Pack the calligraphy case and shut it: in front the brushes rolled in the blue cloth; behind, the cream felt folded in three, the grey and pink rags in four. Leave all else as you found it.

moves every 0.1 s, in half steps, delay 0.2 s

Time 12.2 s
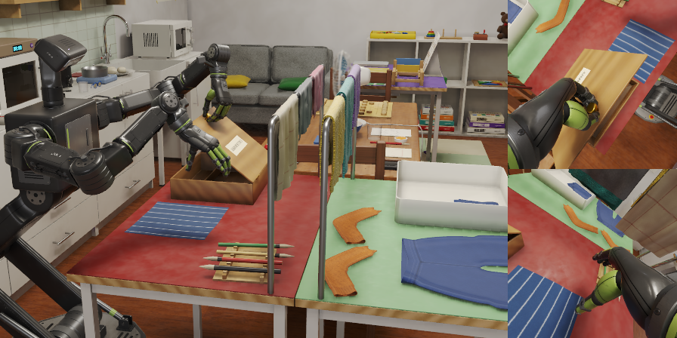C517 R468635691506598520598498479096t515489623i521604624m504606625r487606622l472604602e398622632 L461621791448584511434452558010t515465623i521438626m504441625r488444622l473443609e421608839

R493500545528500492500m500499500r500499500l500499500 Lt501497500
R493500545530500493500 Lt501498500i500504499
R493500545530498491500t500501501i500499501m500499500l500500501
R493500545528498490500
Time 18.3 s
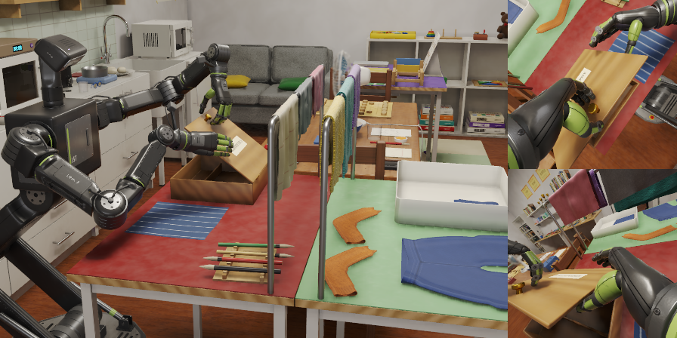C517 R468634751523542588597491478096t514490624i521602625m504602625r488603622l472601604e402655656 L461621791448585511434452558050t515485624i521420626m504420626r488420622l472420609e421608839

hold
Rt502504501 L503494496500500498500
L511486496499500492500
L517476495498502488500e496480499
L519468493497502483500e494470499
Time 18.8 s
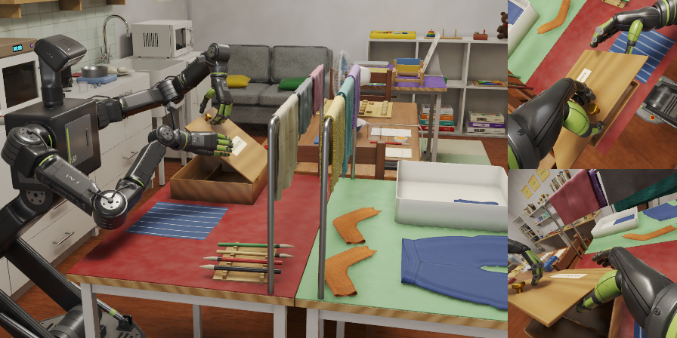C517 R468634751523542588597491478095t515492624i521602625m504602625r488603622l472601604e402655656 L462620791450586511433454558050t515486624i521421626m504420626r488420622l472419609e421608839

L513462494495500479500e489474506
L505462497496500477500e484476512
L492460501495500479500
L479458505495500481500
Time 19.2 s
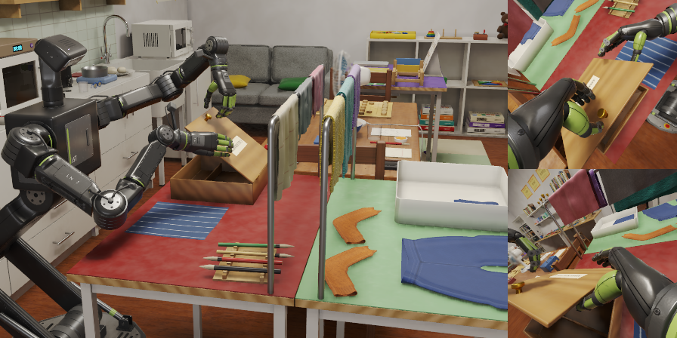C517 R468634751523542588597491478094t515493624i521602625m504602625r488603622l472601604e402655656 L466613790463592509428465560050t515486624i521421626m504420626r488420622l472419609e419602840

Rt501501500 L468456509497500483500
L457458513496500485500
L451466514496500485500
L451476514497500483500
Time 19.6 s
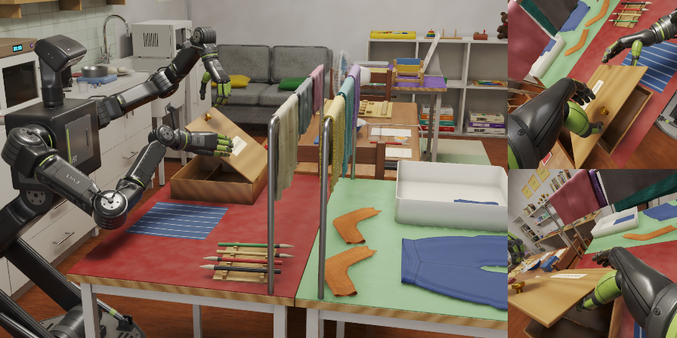C517 R468634751523542588597491478094t515493624i521602625m504602625r488603622l472601604e402655656 L459604792477597505424478561050t515486624i521421626m504420626r488420622l472419609e414600844

L453486513497498483500
Rt501502500 L455494513496494485500
L455502513496494485500
L453508513498494486500
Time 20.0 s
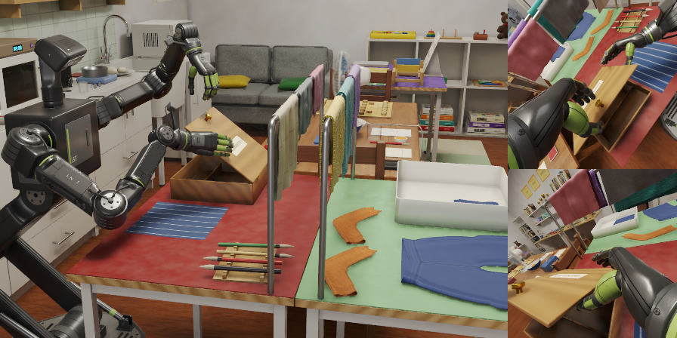C517 R468634751523542588597491478093t515494624i521602625m504602625r488603622l472601604e402655656 L450602796489599503420489559050t515486624i521421626m504420626r488420622l472419609e406603852

Rt501501500 L456512511498492488500
L460514510498494489500
L468514509497496491500
L477510506499496494500
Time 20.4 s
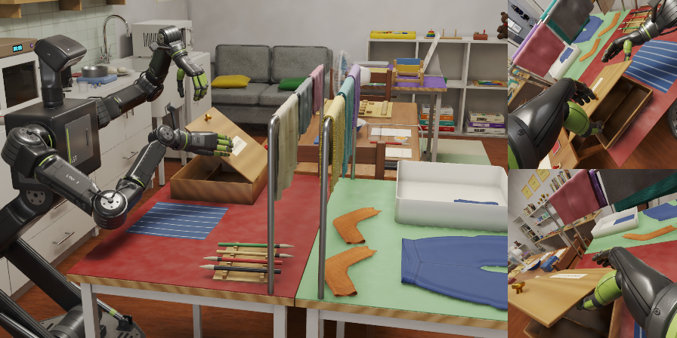C517 R468634751523542588597491478092t515495624i521602625m504602625r488603622l472601604e402655656 L442605798498600501417498555050t515486624i521421626m504420626r488420622l472419609e397607858

L486506502
hold
L496498499500500500500
hold
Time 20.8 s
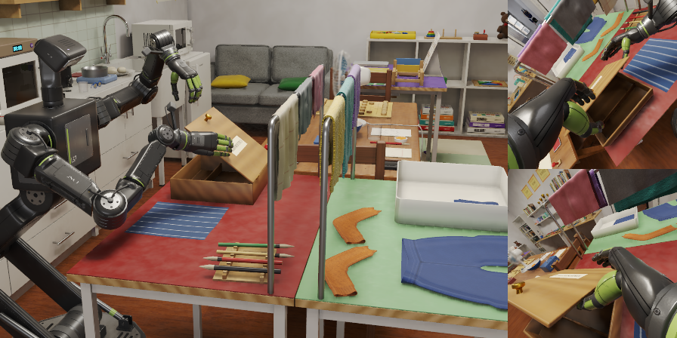C517 R468634751523542588597491478092t515495624i521602625m504602625r488603622l472601604e402655656 L439607799500600500416500554050t515486624i521421626m504420626r488420622l472419609e393609860

hold
R500494498500502500500
R505488497 L498498498
R511482496502504502500e510482502
R513478494504504503500e512472498
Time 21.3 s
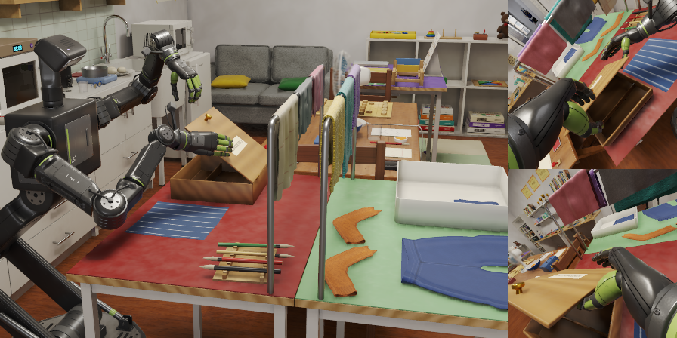C517 R469633751524542587597491478092t515495624i521602625m504602625r488603622l472601604e402655656 L439607799500600500416500554050t515486624i521421626m504420626r488420622l472419609e393609860

R517474493502504502500t502501500e513464492
R520472491502506502500t502501501m500499500r500499500e514468498
R520474491502506502500e512474500
R520474491502506502500t502504502i500497500m500496500r500496500l500498501e512472500
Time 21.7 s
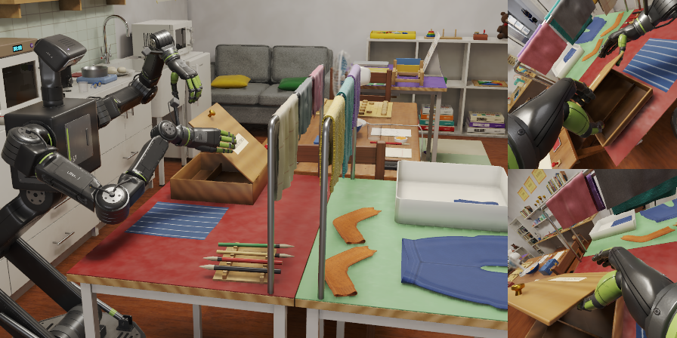C517 R473628750526541587596493475092t515495624i521602625m504602625r488603622l472601604e405648655 L439607799500600500416500554050t515486624i521421626m504420626r488420622l472419609e393609861

R520474491502506502500t502505502e512470500
R517476493502504502500t501502501i500494500m500495500r500495500l500496502e511468498
R517478493502504502500t500504501i500497501m500499500r500495500l500497501e510472502
R517478493502506502500t500515502i500493502m500497501l500498501e509478506
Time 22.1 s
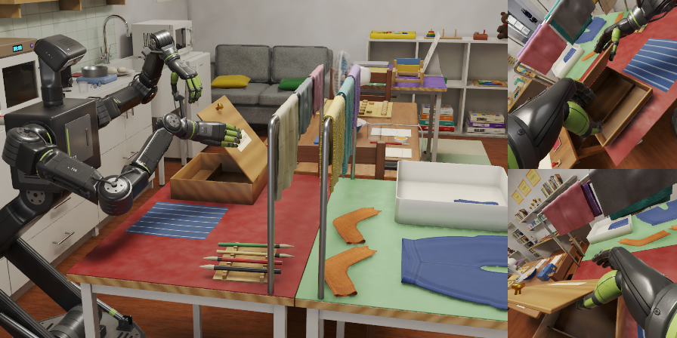C517 R477624748529540587596495471087t516496625i521598625m504599625r488599622l472598606e407642654 L439607799500600500416500554050t515486624i521421626m504420626r488420622l472419609e393609860

R517478493504506503500t501530500i500486502m500494500e509478506
R517478493504506503500t502533498i500484501m500492500r500499500e508476503
R520480491502506502500t502532495i499485500m500492500e507478505
R520482491502506502500t501519496m500496500e507482507
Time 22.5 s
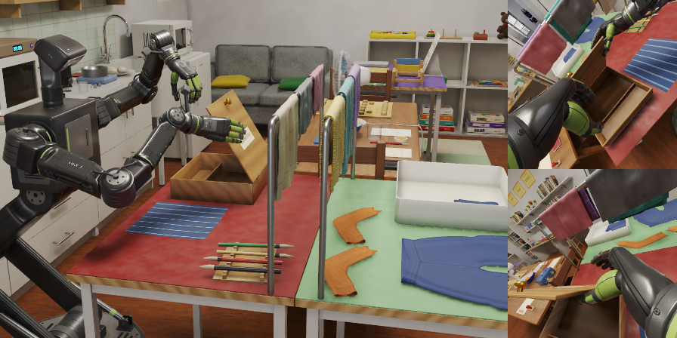C517 R482619747531539587594498467052t516521626i521583627m504592625r488594622l472595607e409637655 L439607799500600500416500554050t515486624i521421626m504420626r488420622l472419609e393609860

R520484491502506502500t499476499i500506498m500496500r500492500l500493502e507482507
R520484491502506500500t498473500i501502498m500491500r500485500l500486502e507476505
R522484491502506500500t499473500i501505499m500495500r500490500l500494501
R522486491502506502500t500497500i500498500m500494500r500493500l500495500
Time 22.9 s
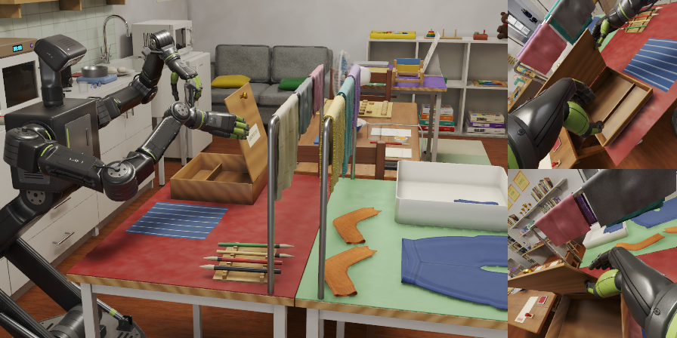C517 R487615746534538586593500463052t515516625i521581626m504585626r488586622l472587609e410633656 L440607799500600500416500554050t515486624i521421626m504420626r488420622l472419609e393609860

R521486493502504502500t501505500i500499500l500498500
R521486493502504502500t501502500i500495500m500495500r500495500l500494500
R524488492502506502500t501510499m500498499r500495500l500494500
R524490492502506502500t502522497i500490498m500496498
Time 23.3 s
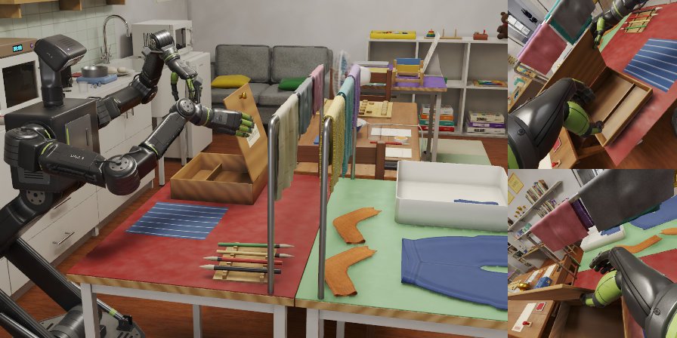C517 R492613745536538585592501460054t514511624i521579625m504579626r488580622l472582609e412630658 L439607799500600500416500554050t515486624i521421626m504420626r488420622l472419609e393609860

R523490494502506502500t503535493i500485497m500493498
R524492492502506502500t503532491i500485496m500493498e505480509
R526494492502506502500t502520494m500495499
R526494490500506502500t500502500i500499500m500499500
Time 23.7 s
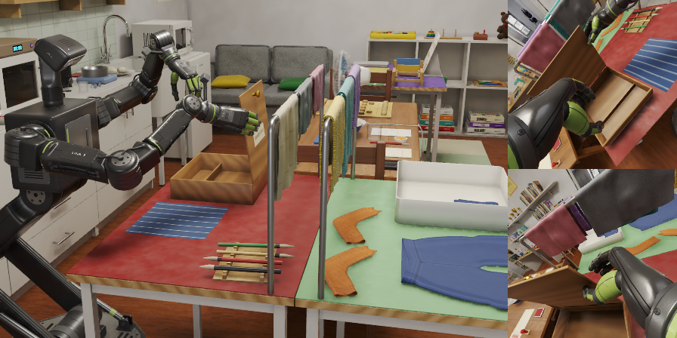C517 R498612743539538584590504456012t517541619i521563623m504571623r488575622l472577609e413626661 L439607799500600500416500554050t515486624i521421626m504420626r488420622l472419609e393609860

R528494490500506502500t497474508i500510504m500500503r500495500l500496500
R528496490502506500500t497470508i500511504
R526498492502506500500t498478504i500507502m500500501
R521498493502504502500t500496500i500501500
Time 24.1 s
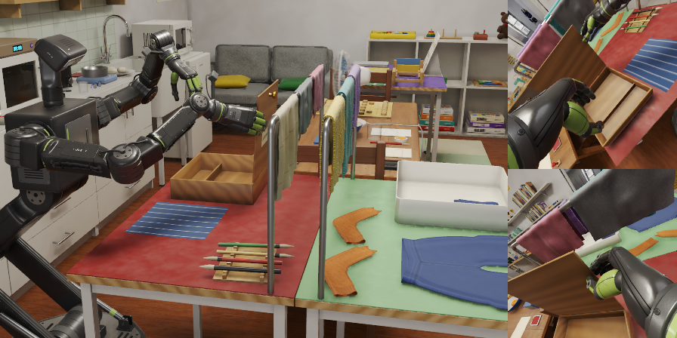C517 R504611742542538582588506453022t515532623i521568625m504570625r488573622l472575609e414624664 L440607799500600500416500554050t515486624i521421626m504420626r488420622l472419609e393609860

R513498494t501504499i500498499
R509498495500502500500i500499500
Rt500503500
R498498498t500502500
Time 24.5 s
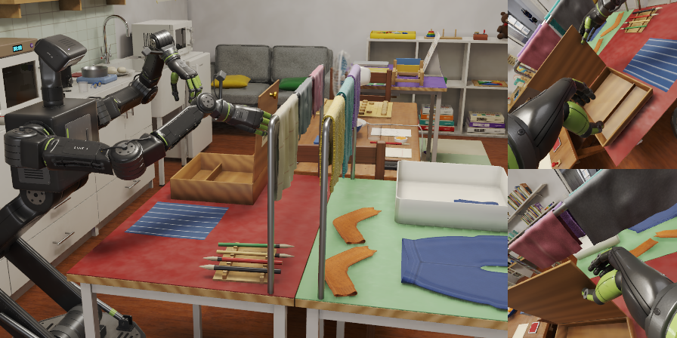C517 R509611741544538581587507450034t515521624i521571625m504570625r488571622l472573609e414622666 L439607799500600500416500554050t515486624i521421626m504420626r488420622l472419609e393609860

hold
hold
R494494485t500498500i500502500m500503500r500503500l500502500
R489492468t500495500i500506500m500506500r500506500l500506500
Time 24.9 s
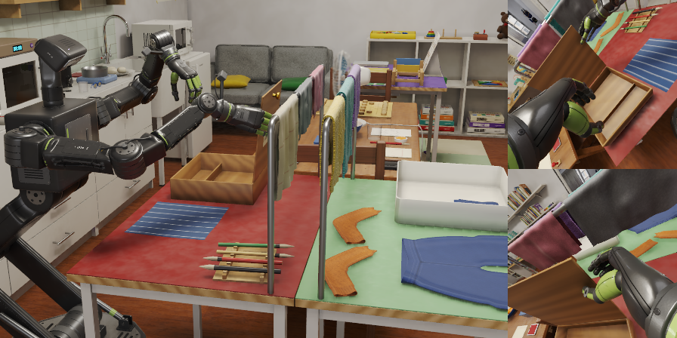C517 R509611740544538581586507450033t515523624i521571626m504570625r488571622l472573609e414622666 L439607799500600500416500554050t515486624i521421626m504420626r488420622l472419609e393609860

R483490455t500493500i500507500m500507500r500507500l500507500
R478488446t500495500l500504500
R473490441500506500500t500497500m500503500r500503500l500502500
R467496440500512500500t500499500m500501500r500501500
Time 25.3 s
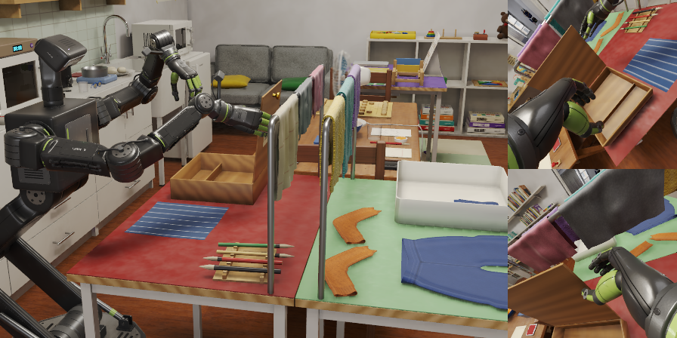C517 R506609730545538581586507449046t515516624i521578626m504577625r488578622l472580609e412623658 L439607799500600500416500554050t515486624i521421626m504420626r488420622l472419609e393609860

R460498445500514500500
R454498448500516500500t500502500i500499500r500499500l500499500
R447500451500516500500t500501500m500498500
R441502452500516500500m500501500r500498500l500498500
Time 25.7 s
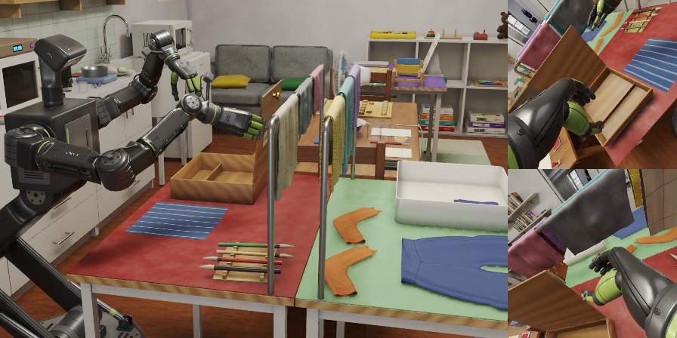C517 R499609720553538576580507441047t515516624i521578626m504578625r488578622l472580609e408625647 L439607799500600500416500554050t515486624i521421626m504420626r488420622l472419609e393609861

R436504457500518500500t501506499i500497499m500499500
R433506461500518500500t500502500i500497500m500497500r500498500l500498500
R438506470500514500500t500506499i500496499m500498500
R443506475500512502500t500499500i500499500m500498500
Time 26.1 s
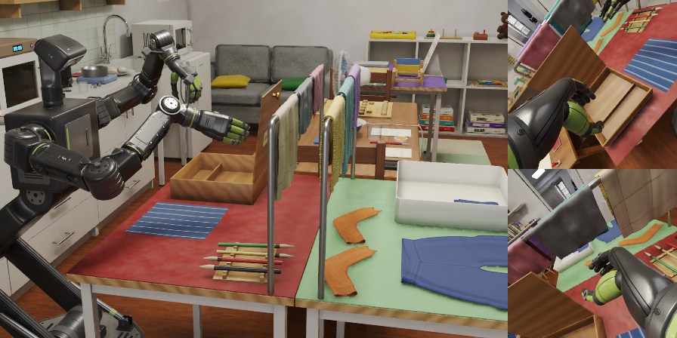C517 R485611709563538567571506430040t515520624i521575625m504576625r488576622l472578609e402628638 L439607799500600500416500554050t515486624i521421626m504420626r488420622l472419609e393609861

R456506483500508502500
R471504489500506500500
R485502493
hold
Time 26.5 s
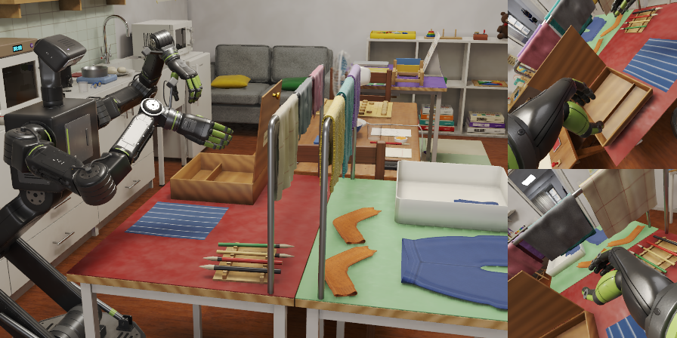C517 R477612705567538563567507426040t515520624i521574625m504575625r488576622l472577609e399629634 L439607799500600500416500554050t515486624i521421626m504420626r488420622l472419609e393609861

hold
hold
B504500500
B515499500
B528497500
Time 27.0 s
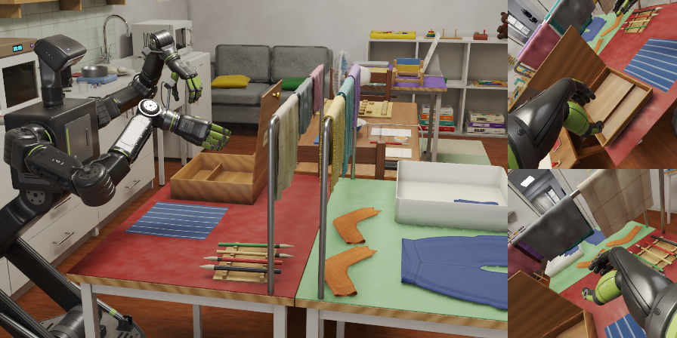C517 R477612705567538563566507426040t515519624i521574625m504575625r488576622l472577609e399629633 L439607799500600500416500554050t515486624i521421626m504420626r488420622l472419609e393609860

B535497500
B531497500
B518498500
hold
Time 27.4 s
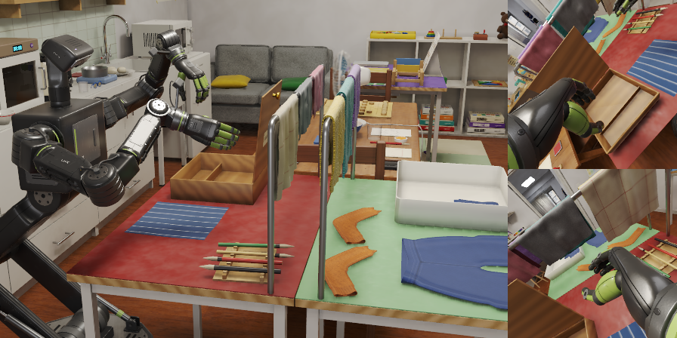C517 R491613701567539563566507426040t515519624i521574625m504575625r488575622l472577609e411629629 L454607794500600501416499554050t515486624i521421626m504420626r488420622l472419609e406609856

hold
hold
hold
hold
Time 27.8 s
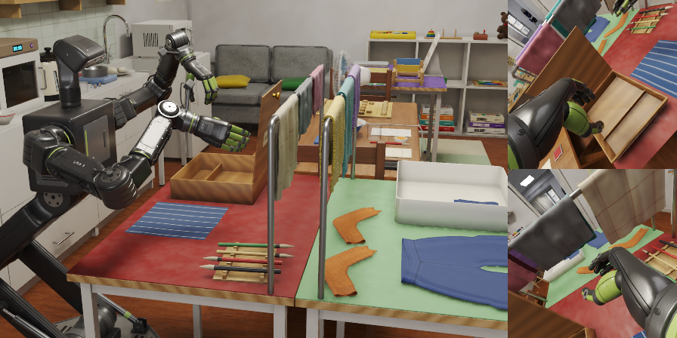C517 R489611701567538564567506426040t515519624i521574625m504575625r488575622l472577609e413629629 L452606795501600500416501554050t515486624i521421626m504420626r488420622l472419609e406609856

R505502497
hold
hold
hold
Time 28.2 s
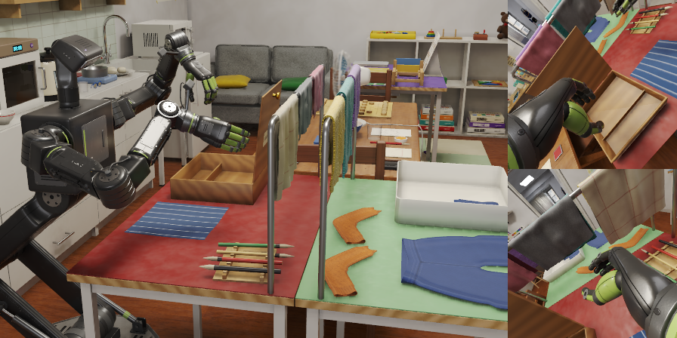C517 R491613701567538564567507426040t515519624i521574625m504575625r488575622l472577609e413629629 L454607794500600500416500554050t515486624i521421626m504420626r488420622l472419609e407609856

R495500491499504504500
R495504483496508510500r500499500l500499500
R494508475493512515500t500504500i500498500m500499500
R493512468491516519500t500499500i500501500m500501500
